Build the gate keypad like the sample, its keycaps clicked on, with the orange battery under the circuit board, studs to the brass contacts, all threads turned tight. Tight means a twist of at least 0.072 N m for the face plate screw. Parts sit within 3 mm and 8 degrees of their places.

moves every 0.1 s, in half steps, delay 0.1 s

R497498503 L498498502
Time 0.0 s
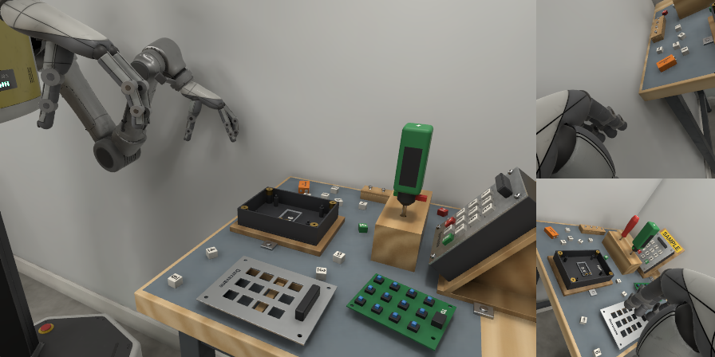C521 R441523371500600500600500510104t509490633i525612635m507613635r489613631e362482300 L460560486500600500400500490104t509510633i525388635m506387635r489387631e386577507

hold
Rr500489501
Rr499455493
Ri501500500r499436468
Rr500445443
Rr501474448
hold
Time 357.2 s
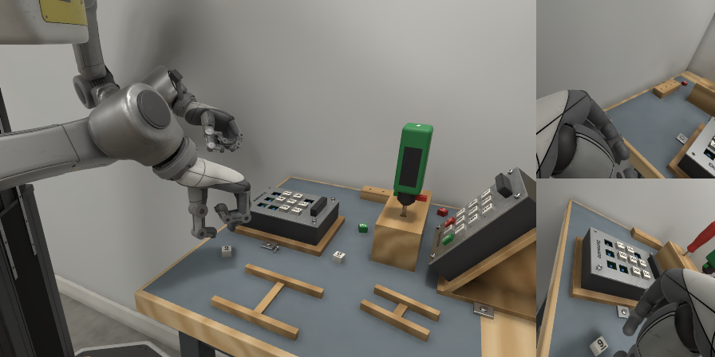C521 R481572379504600502581496559009t517533622i518569624m507547580r489543571e412516290 L475560455533569435415491448003t517464622i518435624m507453581r489456571e368535528

R500496508497434507500
R499498506497434505500
R499498506497434503500
R499496506497436503500
R501496506497436503500
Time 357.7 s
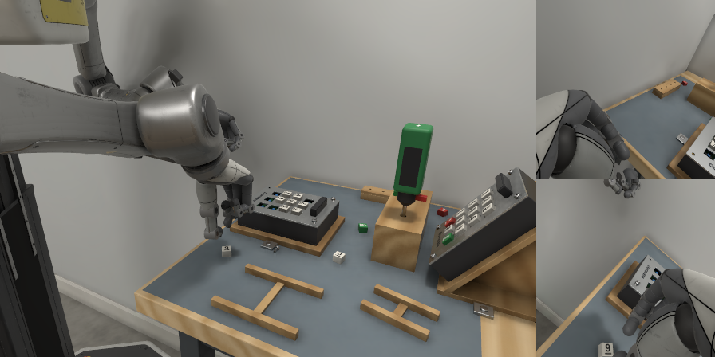C521 R481572381501600499532501595009t517533622i518569624m507547580r489543571e440494282 L475560455533569435415491448003t517464622i518435624m507453581r489456571e368535528

R501498504495436503500
R499500506495436503500
R499500506495434503500
R499500506494434501500
R497498507494434499500
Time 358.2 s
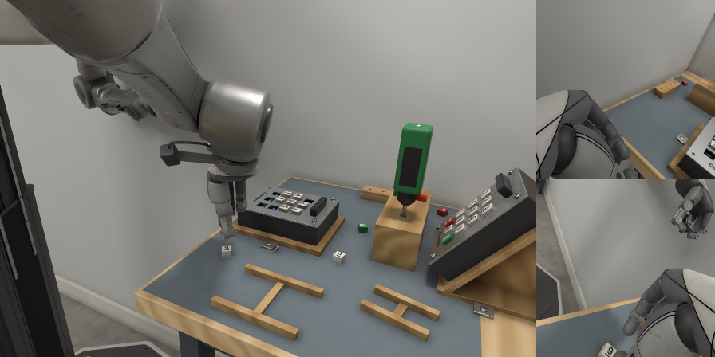C521 R482573382503600495467506594009t517533622i518569624m507547580r489543571e471473292 L475561455533569435415491448003t517464622i518435624m507453581r489456571e368535528

R495500507494434499500
R497502507494434499500
R497502505496434499500
R497502505496436499500e549492555
R497504505495436497500
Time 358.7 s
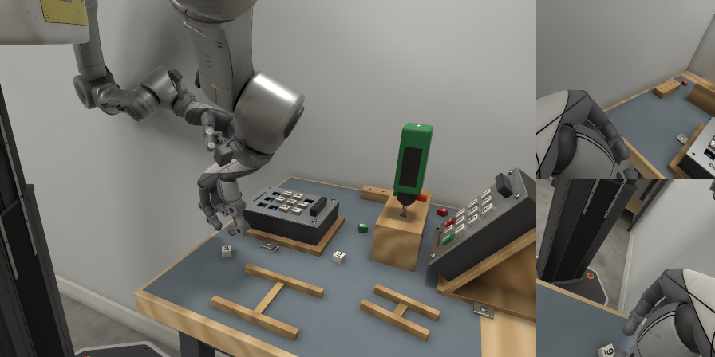C521 R482574383509599495420510559009t517533622i518569624m507547580r489543571e486469305 L475560455533569435415491448003t517464622i518435624m507453581r489456571e367535528

R497504505495434495500
R497506503495436495500
R498506500497440497500
R498506500497448497500
R496504501499460496500
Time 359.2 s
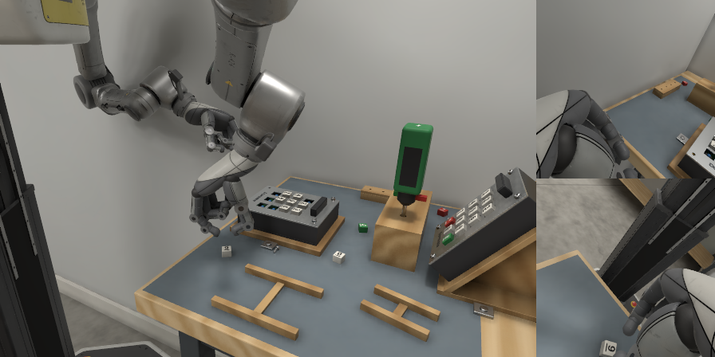C521 R482575384514599499402514511009t517533622i518569624m507547580r489543571e492470315 L475560455533569435415491448003t517464622i518435624m507453581r489456571e367535528

R498500500500478498500
hold
hold
hold
R498500500
R498506500
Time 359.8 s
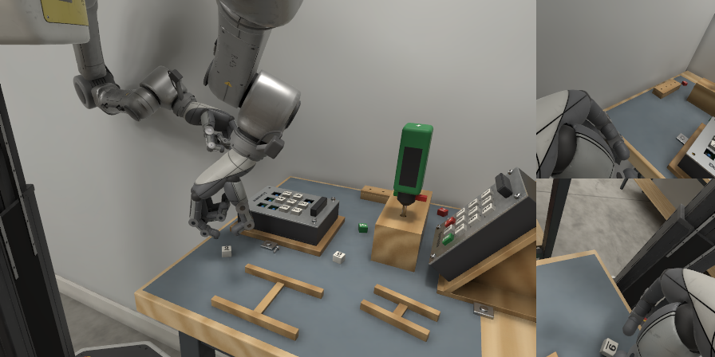C521 R482576384515599501401515497009t517533622i518569624m507547580r489543571e494471319 L475560455532569435415491448003t517464622i518435624m507453581r489456571e367535528

R496518501500502500500e502510510
R496528499
R498530500500502498500
R498522500
hold
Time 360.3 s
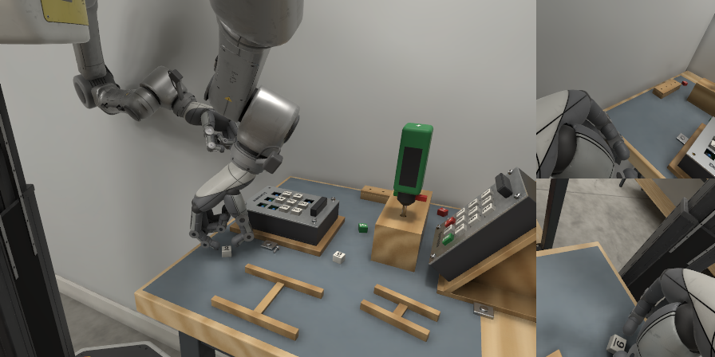C521 R482582384516599500401516499009t517533622i518569624m507547580r489543571e494474321 L475561455532569435415491448003t517464622i518435624m507453581r489456571e367534528

R498500498
hold
hold
Rt501504500i501496500
Rt501505500i501494500
Rt501505500
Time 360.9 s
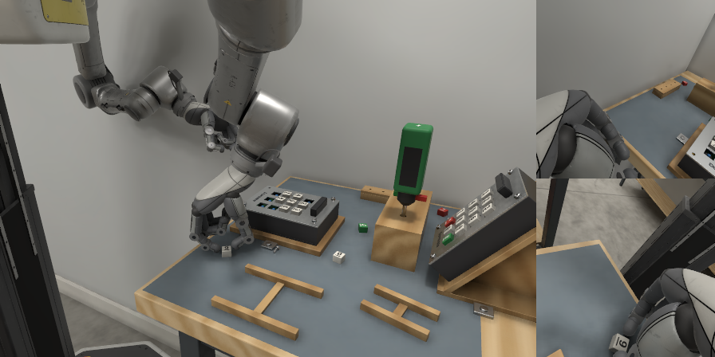C521 R482583384516599500401516499007t517534622i518567624m507547580r489543571e494475321 L475560455532569435415491448003t517464622i518435624m507453581r489456571e367534528

Rt501505500i500494500
Rt500502499i500498499
Rt501505498i501495497m500500498r500500498
R498494500500502500500m500500496r500500497
R498482500500508500500t501506498i501495497r500500497
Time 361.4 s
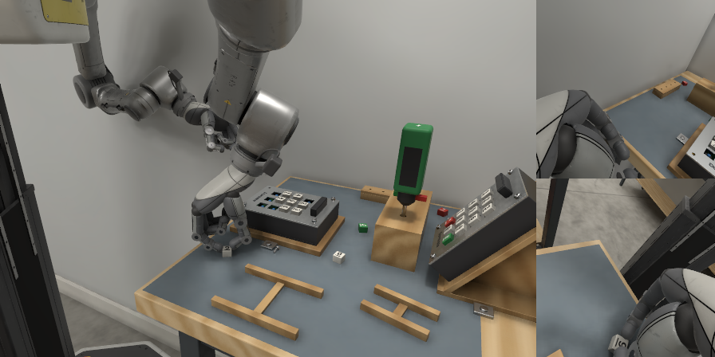C521 R482582384516599500401516499002t517537622i519563624m507547579r489543570e494474320 L475560455532569435415491448003t517464622i518435624m507453581r489456571e367534528

R501470504502522500500i501495498m500500497r500500497
R506464507502538498500m500500497r500500497
R509464512503550497500m500500497r500500497
R512468516503558497500
R516472517503562495500m500500497r500501497
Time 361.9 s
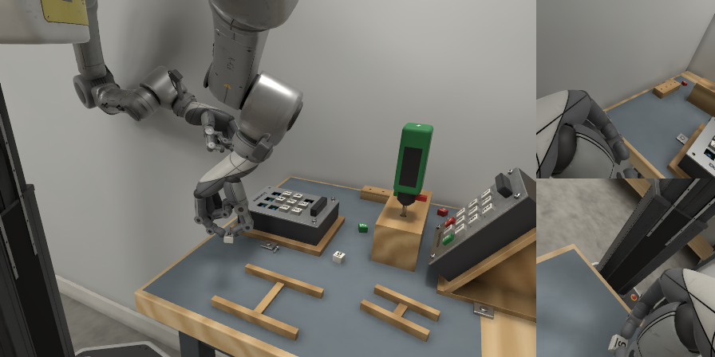C521 R483575386517599497405517525002t517537622i519563624m507547574r489543566e492471314 L475560455532569435415491448003t517464622i518435624m507453581r489456571e367534528

R518476518503562495500
R516480519503560495500
R517482521503562493500m500501498r500501499
R517484521501562494500
R517486521501562494500
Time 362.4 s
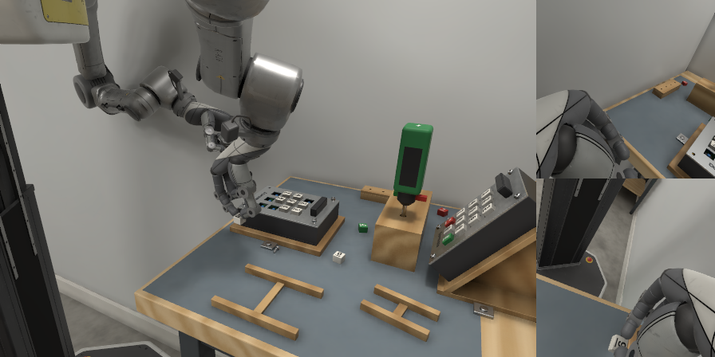C521 R488569390517598488435520573002t517537622i519563624m507548571r489545563e485471306 L475560455532569435415491448003t517464622i518435624m507453581r489456571e367534528

R517488521501562494500
R519488520501562494500
R521490522499560494500
R522492524498560492500
R522492526498562492500
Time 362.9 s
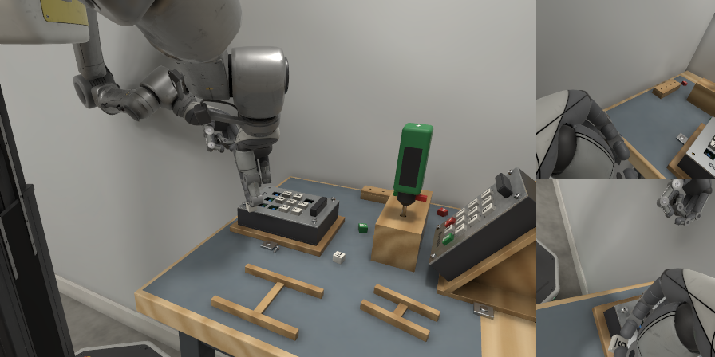C521 R493566395511597479486523596003t517537622i519563624m507548569r489545562e478481302 L475560455532569435415491448003t517464622i518435624m507453581r489456571e367534528

R524492525497562495500e490554521
R526496527495560495500e499552531
R527500529495558495500e502552538
R524506525497550495500
R516512519497536497500
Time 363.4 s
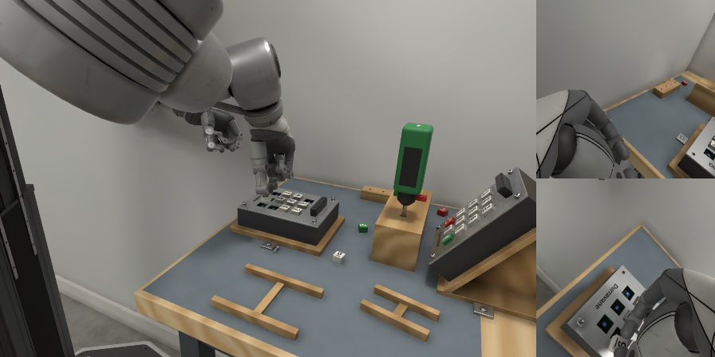C521 R500565402500596472541526588003t517537622i519563624m507548569r489545562e476495308 L475560455532569435415491448003t517464622i518435624m507453581r489456571e368535528

R508512510497522497500
R501506504
hold
hold
R498502500498504500500
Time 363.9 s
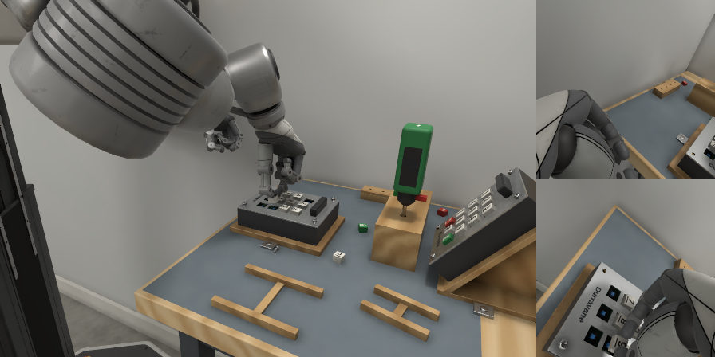C521 R503567404496596471557526578003t517537622i519563624m507548569r489545562e476501312 L475560455532569435415491448003t517464622i518435624m507453581r489456571e368535528

R500506500496508501500
R500508498494508501500
R498506498494508501500
R498504500
R498504500
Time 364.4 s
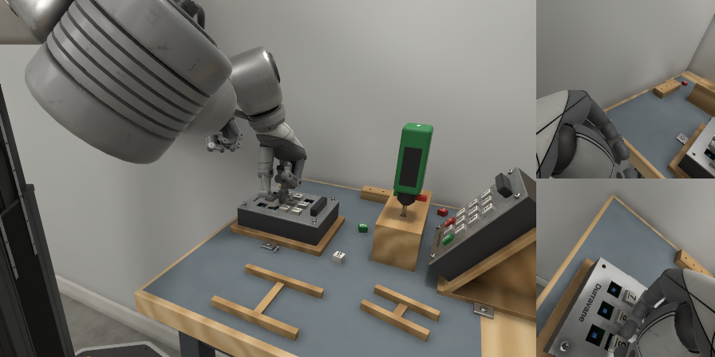C521 R503569404493594468561530573003t517537622i519563624m507548569r489545562e476503315 L475561455532569435415491448003t517464622i518435624m507453581r489456571e368535528

R498504498
R498502500
R497500505
R495500507502500500500
R498500502509500502500
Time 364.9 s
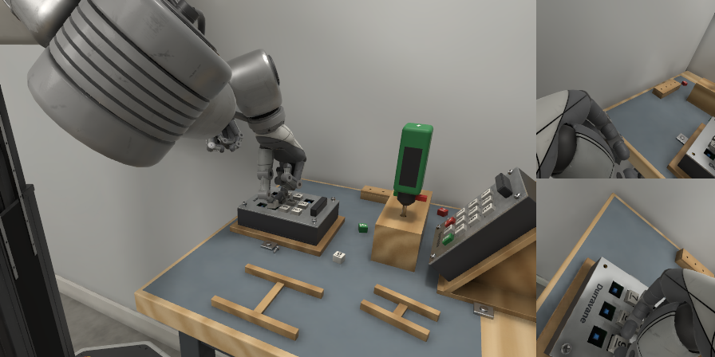C521 R503570404493594468561529573003t517537622i519563624m507548569r489545562e476504315 L475560455532569435415491448003t517464622i518435624m507453581r489456571e368535528

R499502496518500506500
R500502492522500507500
R500502490522500505500
R500502492513500503500
hold
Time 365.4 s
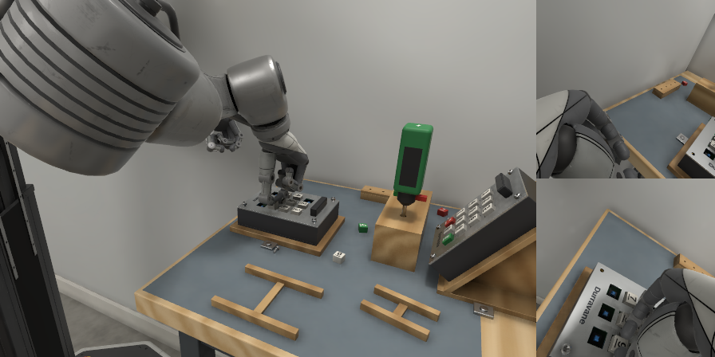C521 R503571404488598483560521577003t517537623i519563624m507548569r489545562e472503309 L475560455532569435415491448003t517464622i518435624m507453581r489456571e368535528

hold
hold
Rt501503499i500498499
Rt500501500i500500501
Rt500499500i500501500
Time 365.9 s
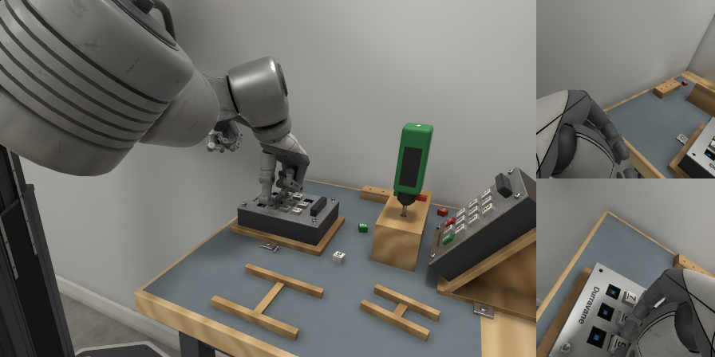C521 R503571404488598484560520577003t517537623i519563624m507548569r489545562e471503308 L475560455532569435415491448003t517464622i518435624m507453581r489456571e368535528

hold
Rt500498500i500502500
Rt500498500i500503500
Rt499496500i499507500
hold
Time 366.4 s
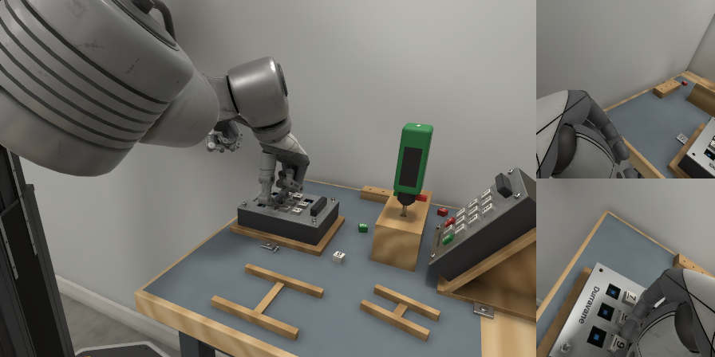C521 R503571404488598484560520577005t517535623i519564623m507548569r489545562e471503308 L475560455532569435415491448003t517464622i518435624m507453581r489456571e368535528

Ri499507501
Ri499506502
R500490500
R503472497502502500500i499506502
R523460476508506498500
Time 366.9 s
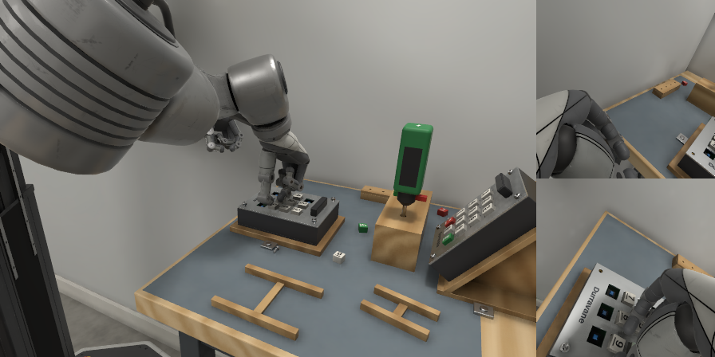C521 R503569404488598484560520577012t517532623i518571624m507548569r489545562e471502308 L475561455532569435415491448003t517464622i518435624m507453581r489456571e368535528

R550456448518512496500i500499500m500499503r500499503
R571468425527520494500i500497500m500499506r500499506e461454433 L498498498
R581488414533524491500i500497499m500500506r500499506e447468436
R581518414534526488500m499500506r500499505e440496452
R572548427532524487500m499500505r500499504
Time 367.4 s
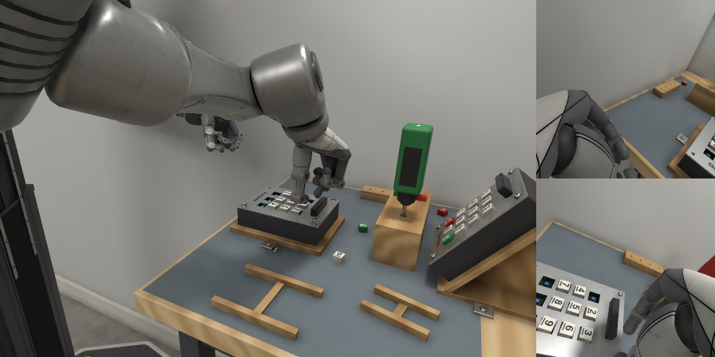C521 R520562388493599507572501569011t517532623i518570624m507548575r489544568e464493294 L475560455532569435415491448003t517464622i518435624m507453581r489456571e368535528

R551564446524520489500
R524564470514514491500m500500502
R506546489508508492500i500499500
R498522498m500500501
hold
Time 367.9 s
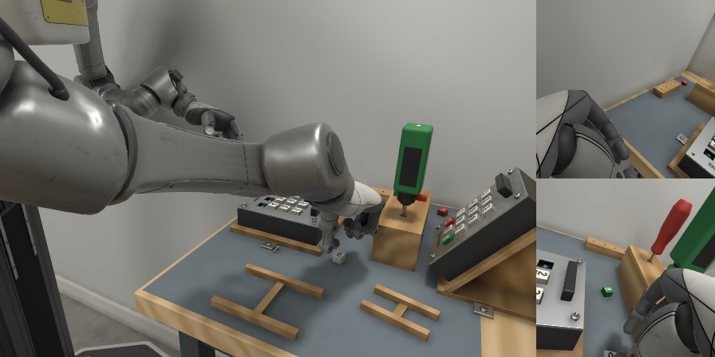C521 R530576378502597524580484558011t517532623i518570624m507547579r490543571e451503292 L475560455532569435415491448003t517464622i518435624m507453581r489456571e368535528

hold
R498500502
R498506502
R498518502
R498526502498498500500
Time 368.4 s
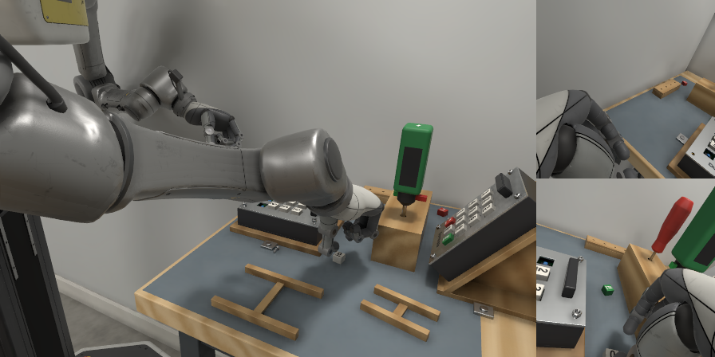C521 R530577379502597524580484558011t517532623i518570624m507547580r490543571e451504293 L475560455532569435415491448003t517464622i518435624m507453581r489456571e368535528

R498528502
R498520502
R496510501
hold
R498498500
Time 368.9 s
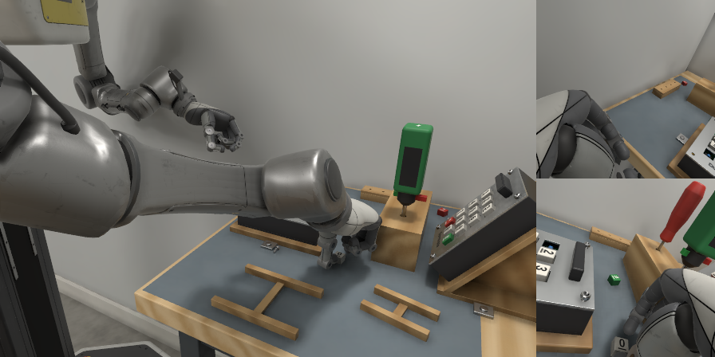C521 R530583379502597523580485559011t517532623i518570624m507547580r490543571e451506295 L475560455532569435415491448003t517464622i518435624m507453581r489456571e368535528

hold
Rt501504500i500497500
Rt501506500i500495500
hold
Rt501506500i501495500
Rt501506500i501495500
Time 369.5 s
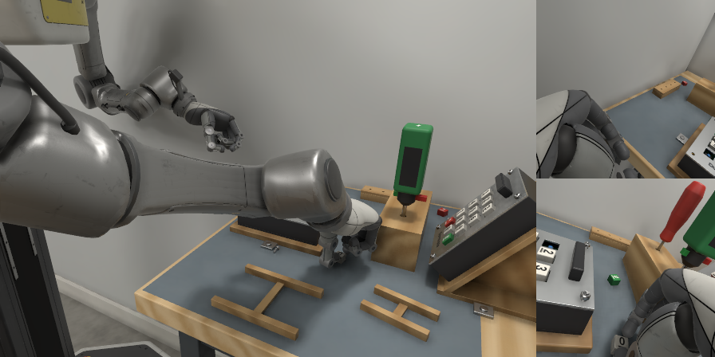C521 R530583379502597523580485559004t517537623i518566624m507547580r490543571e451507295 L475560455532569435415491448003t517464622i518435624m507453581r489456571e368535528

Rt500502499i500498499
Rt500504498i500495497m500500498r500501498
Rt501505498i501495497m500500496r500500497
R493492497500502500500t500506498i501494498r500500497
R486478491500506500500m500500497r500500497
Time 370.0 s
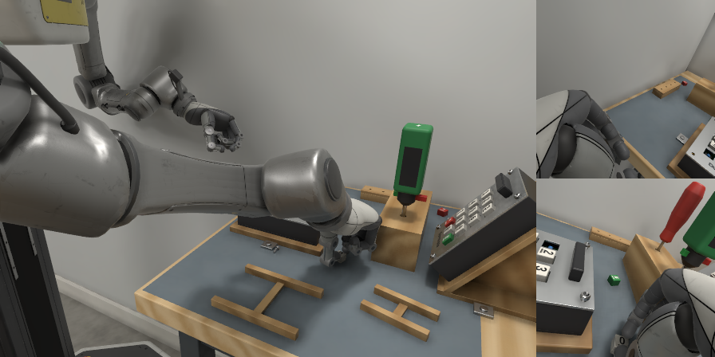C521 R530583379502597523580485559001t518539623i519565624m507547577r490543569e451506295 L475560455532569435415491448003t517464622i518435624m507453581r489456571e368535528

R463462490498518500500m500500497r500500497
R435450492496534501500m500500497r500500497
R417444506492548502500t500505498m500500497r500500497
R411448526490558502500m500500497r500501497
R416456545490566502500
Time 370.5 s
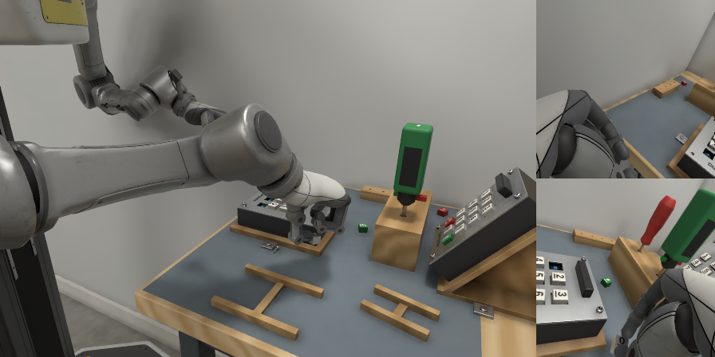C521 R516571378506598518593488534001t518539622i519565624m507547573r490543564e434514293 L475560455532569435415491448003t517464622i518435624m507453581r489456571e368535528

R427464559491568504500m500501498e450606616
R436474574491566506500m500501498r500501499e477600644
R443482584491566506500e493592670
R458492595491564506500e507576687
R476502606493560508500e520554692
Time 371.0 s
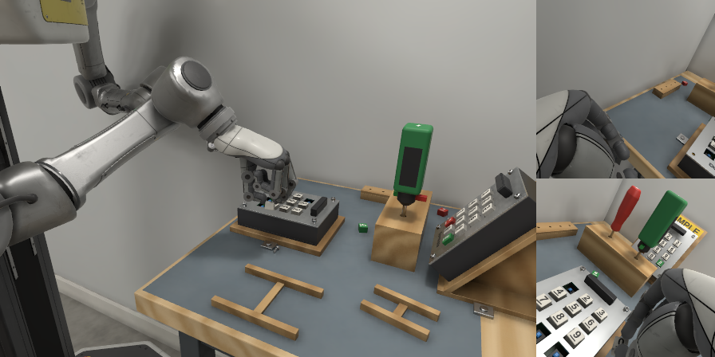C521 R499564395510599507596492474001t518539622i519564624m507548569r489545562e420540324 L475561455532569435415491448003t517464622i518435624m507453581r489456571e368535528

R497510597495550507500e529528666
R514514573495534505500e532510618
R518512543497518505500
hold
hold
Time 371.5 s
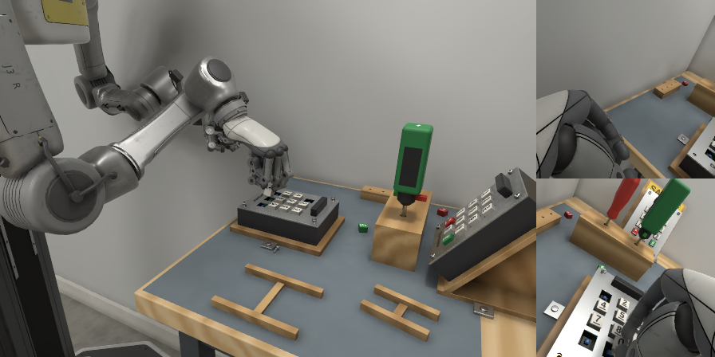C521 R500567414506600500583495444001t518539622i519564624m507548569r489545562e426548360 L475561455532569435415491448003t517464622i518435624m507453581r489456571e368535528

hold
R498498500
R500502500503500495500
R500510498510500492500
R497512495512500491500
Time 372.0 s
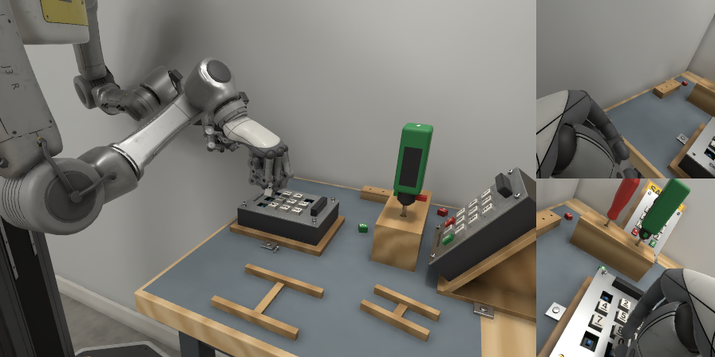C521 R500568414508600502583494444001t518539622i519564624m507548569r489545562e426548361 L475561455532569435415491448003t517464622i518435624m507453581r489456571e368535528

R497508495
R497506497
hold
R502502500
R504500501
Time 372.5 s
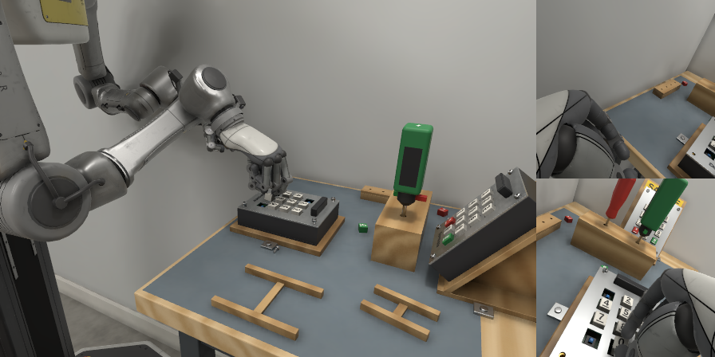C521 R500570413511599506582494444001t518539622i519564624m507548569r489545562e423548358 L475560455533569435415491448003t517464622i518435624m507453581r489456571e368535528

R502502500501500496500
R498502498505500485500
R493502495507500478500
R490504494507498478500
R493504495506498482500
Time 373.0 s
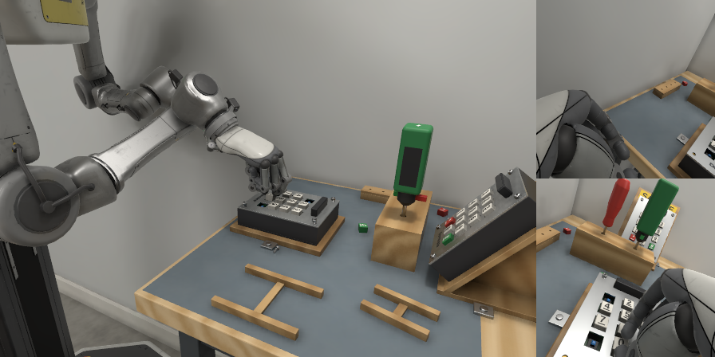C521 R500570414522597510582487444001t518538622i519564624m507548569r489545562e420548355 L475560455532569435415491448003t517464622i518435624m507453581r489456571e368535528

Re497498484
hold
hold
hold
Rt500503500i500497499
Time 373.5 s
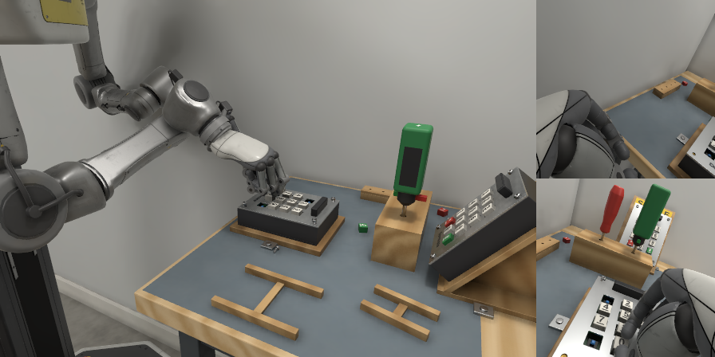C521 R500570413527596512581484444002t518538622i519564624m507548569r489545562e418548351 L475561455532569435415491448003t517464622i518435624m507453581r489456571e368535528

Rt500499500i500499500
Ri500501500
hold
R498500498t500499500i500502500
Rt500497500i500503500m500500502r500500501
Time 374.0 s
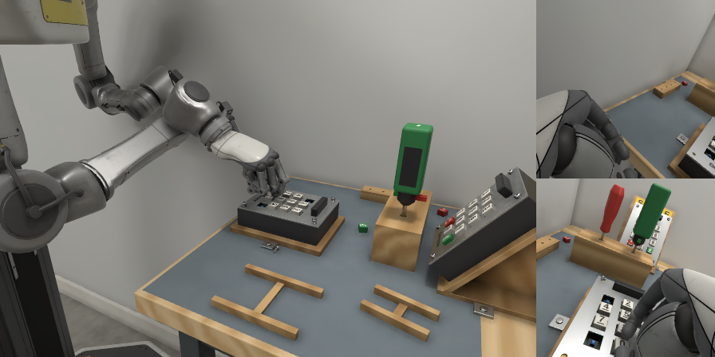C521 R500571413527596512581484444003t518537622i519565624m507548569r489545562e418548351 L475561455532569435415491448003t517464622i518435624m507453581r489456571e368535528

Rt499496500i499503500m500499504r500499503
Rm500500506r500499506
Ri500501500m500500506r500499506
Rm500500506r500499505
R502488498500498500500m500499504r500499503
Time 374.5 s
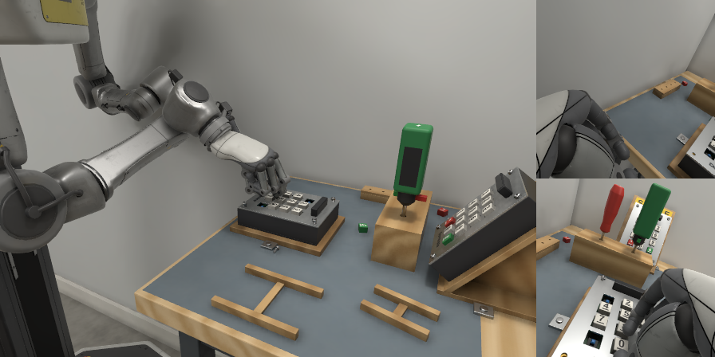C521 R500571413527596512581484444008t517534622i518568624m507547576r490544568e418548351 L475560455532569435415491448003t517464622i518435624m507453581r489456571e368535528

R503472497498494502500m500500502r500500502
R519462494497482505500m500500502
R543460490494462510500e563484459
R559466489491448514500e584474443
R562474486489442515500e590464435
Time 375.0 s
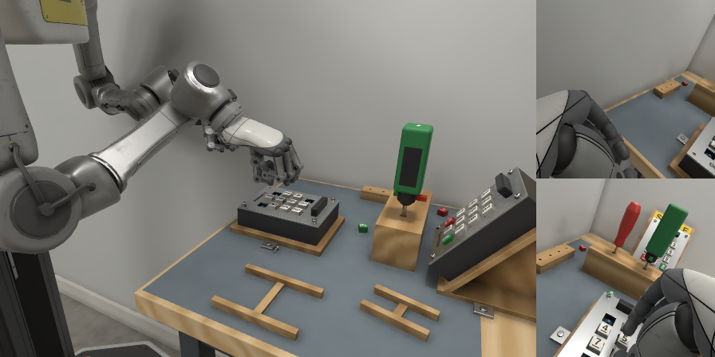C521 R508563412517598513594488467008t517533622i518568624m507547580r490544571e430545344 L475560455533569435415491448003t517464622i518435624m507453581r489456571e368535528

R561482487487440513500e588456433
R557488489486440511500e586450436
R554490492486438509500e583444439
R552492493485438507500e582438445
R550496493483440506500
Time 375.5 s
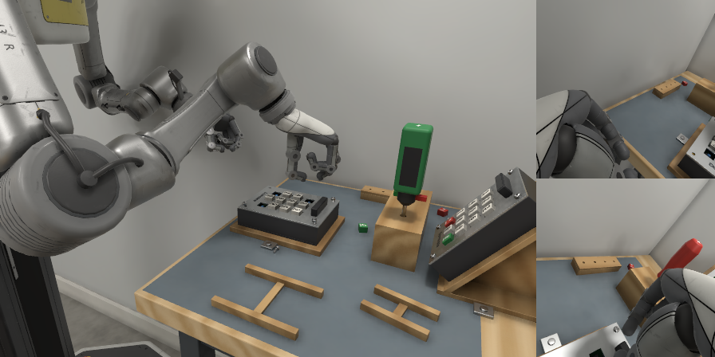C521 R521560410503600504598496518008t517533622i518568624m507547580r490544571e448535331 L475560455533569435415491448003t517464622i518435624m507453581r489456571e368535528

R549500491482440504500
R549504491484438502500
R548510494484438500500
R548514494483440498500
R545520492483440496500
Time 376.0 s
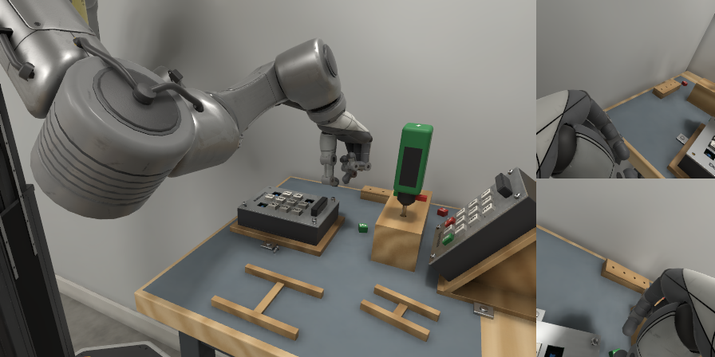C521 R535562407503599488573506568008t517533622i518568624m507547580r490544571e468517321 L475560455533569435415491448003t517464622i518435624m507453581r489456571e368535528

R543530492484440493500
R539544493486442491500
R527548494488450492500
R513546495492462493500
R505534497497476495500
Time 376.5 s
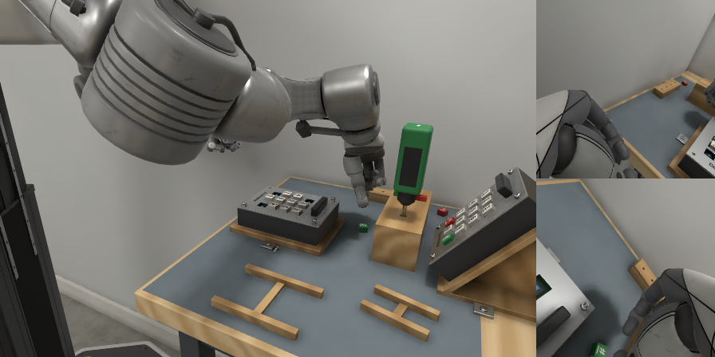C521 R546572405518596479531515594008t517533622i518568624m507547580r490544571e479506322 L475560455533569435415491448003t517464622i518435624m507453581r489456571e368535528

R500516498
hold
hold
hold
R498512500500498500500
R500524500
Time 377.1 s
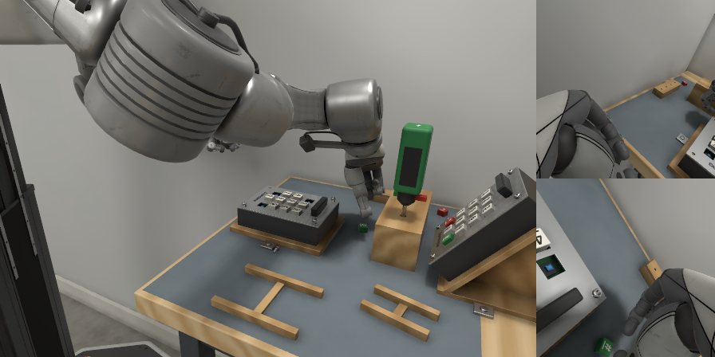C521 R546576405521596480525515596008t517533622i518568624m507547580r490544571e480506323 L475560455532569435415491448003t517464622i518435624m507453581r489456571e368535528

R500528500500498498500
R498526500500498498500
R496516499
hold
hold
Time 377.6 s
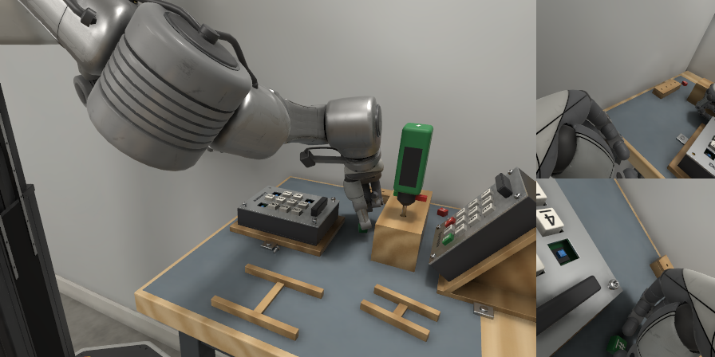C521 R546582405522595479523515596008t517533622i518568624m507547580r490544571e479508325 L475560455532569435415491448003t517464622i518435624m507453581r489456571e368535528

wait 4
R500496498
hold
hold
hold
Rt500503500i500496499
Rt501505500i501494500
hold
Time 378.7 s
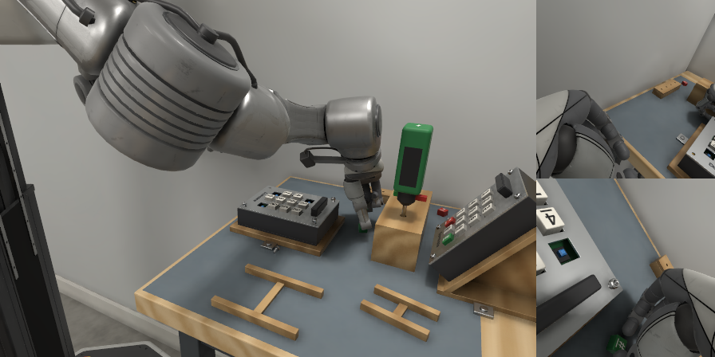C521 R547582405522595480523515596007t517534622i518568624m507547580r490544571e479508325 L475560455532569435415491448003t517464622i518435624m507453581r489456571e368535528

Rt501505500i501495500
Rt500501500i500499499
Rt500504499i500496498m500500498r500500499
Rt500505498i500495497m500500496r500500497
Rt501506498
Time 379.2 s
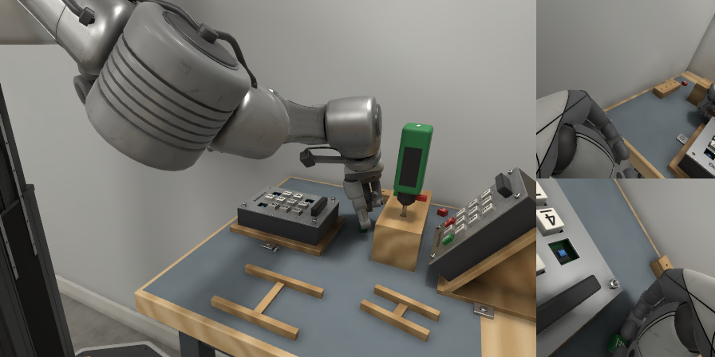C521 R547582405522595479523515596002t517537623i519563624m507547580r490544571e479508325 L475560455532569435415491448003t517464622i518435624m507453581r489456571e368535528

R496490501m500500497r500500497
R496476501500502500500m500500497r500500497
R490454500498504498500m500500497r500500497
R477434499495508497500
R453428502495514497500t500506498m500500497r500501497
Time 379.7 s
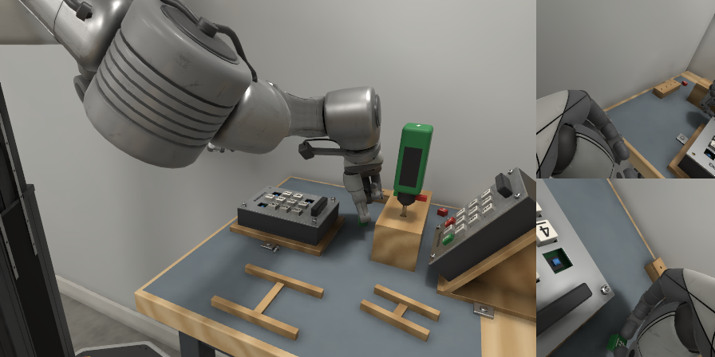C521 R546577405522595479524516596002t517537623i519563624m507547574r490544566e479506323 L475560455532569435415491448003t517464622i518435624m507453581r489456571e368535528

R429432505493518497500
R410446508491522496500
R399462506490524494500t500506498m500501498r499501498
R393478507489524496500e472534504
R391492508489522496500e473538516
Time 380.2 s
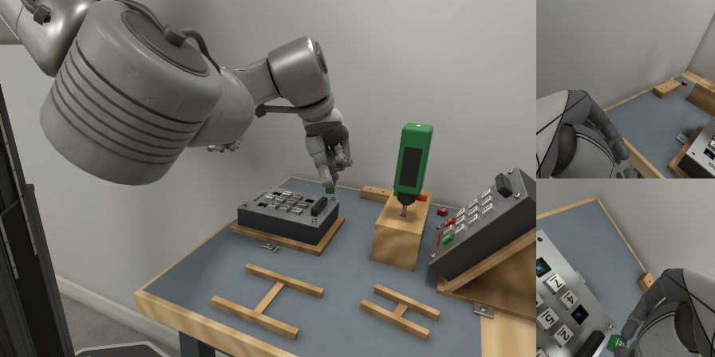C521 R527561406522593469541520589002t517537623i519563624m507547571r489545563e473509318 L475560455532569435415491448003t517464622i518435624m507453581r489456571e368535528

R393506509489520498500e468546521
R399518508491518498500e464550524
R419526506494514499500e468542521
R448530503494510499500
R474526502
